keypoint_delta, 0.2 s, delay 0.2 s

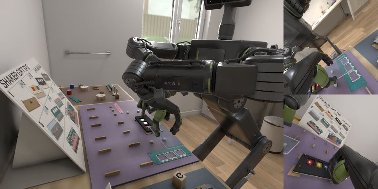R 22 307 663, -36 93 -13, -92 -37 -14, 0, tips 21 44 80, 17 48 125, 6 44 74, -10 40 66, -23 38 59. L 93 281 483, 0 100 5, -92 2 -39, 43, tips 15 -19 124, 23 -75 125, 7 -78 125, -10 -43 56, -22 -41 51. Base. Camera 345, 1 31 95, 100 -5 0

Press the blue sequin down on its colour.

R502512501t500500500i500500500m500500500r500500499l500500500 L500500500513500506486500494t502487498i499506499m500508498r500500500l500500500 B500500500
